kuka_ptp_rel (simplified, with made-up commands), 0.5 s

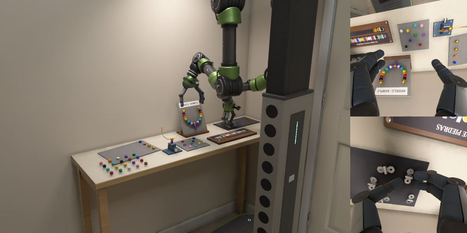R joints -16 -3 76 -39 -82 -77, 405 -197 832, -5 1 -100, -18 98 2, 20, tips 0 -19 129, 12 18 130, -12 18 131. L joints -21 -12 121 -38 -107 -101, 369 168 1044, -4 -6 -100, 33 94 -7, 100, tips 0 59 146, 12 -58 147, -12 -58 147. Torso joints 828. Base. Camera -921 1343 1487, 74 -61 -29, -63 -77 -1

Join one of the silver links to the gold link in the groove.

R: PTP_REL {A1 0.02, A2 0.69, A3 -2.45, A4 -0.17, A5 1.37, A6 1.10}
R: GRIP(20.6)
L: PTP_REL {A1 0.02, A2 0.05, A3 -0.06, A4 0.01, A5 0.00, A6 -0.02}
L: GRIP(100.4)
